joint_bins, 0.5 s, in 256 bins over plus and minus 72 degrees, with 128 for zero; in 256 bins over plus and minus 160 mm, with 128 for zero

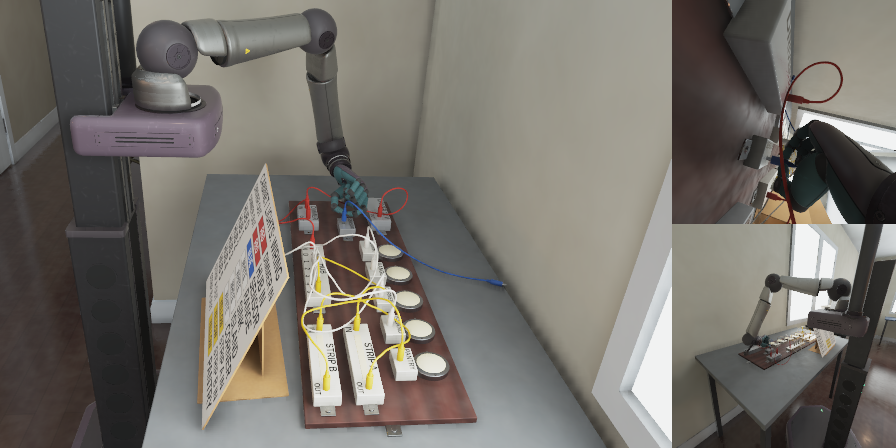R joints -30 87 14 72 110 -88 -84, 448 104 859, -41 -76 -51, 86 -50 5, 0, tips 17 35 106, 19 56 108, 7 45 64, -10 43 57, -22 41 52. Torso joints 853. Base. Camera 253 -1192 1510, 12 88 -46, 99 -10 6

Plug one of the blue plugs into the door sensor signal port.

128 129 128 127 128 128 128 0 128 131 126 128 126 126 128 128 127 128 129 127 128 129 127 128 128 128 128
